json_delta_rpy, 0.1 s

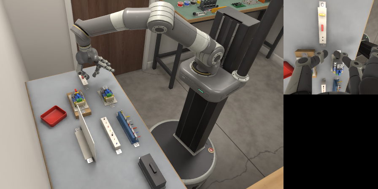R 543 -374 992, -8 2 -100, -98 18 8, 17, tips 0 -21 175, 30 122 159, 0 19 178, -30 121 160. Camera 983 539 1831, -49 -53 -70, -79 61 9

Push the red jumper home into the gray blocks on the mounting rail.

{"arm": {"position": {"x": 5.0, "y": -22.1, "z": -6.7}, "ring": {"ring_x": 0.0, "ring_y": 1.9, "ring_z": -1.8}}}
